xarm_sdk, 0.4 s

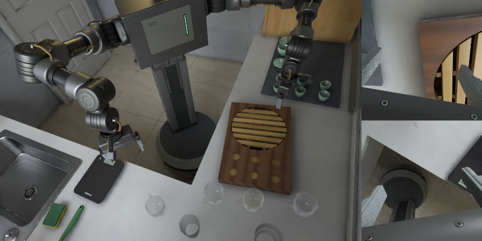R 549 -343 297, 0 0 -100, 0 -100 0, 110. L 456 408 105, 0 0 -100, 57 -82 1, 110. Base. Camera 1067 -204 1010, -62 10 -78, 35 92 -16
right.set_servo_cartesian([549.4, -343.1, 296.7, -180.0, 0.0, 0.0])
right.set_gripper_position(850)
left.set_servo_cartesian([455.9, 408.4, 104.5, 179.7, 0.0, 34.5])
left.set_gripper_position(850)
base.move(0.0, 0.0, 0.0)

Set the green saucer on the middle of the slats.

right.set_servo_cartesian([549.5, -343.6, 296.4, -180.0, 0.0, 0.0])
left.set_servo_cartesian([391.5, 515.6, 103.6, 179.9, 0.1, 24.9])
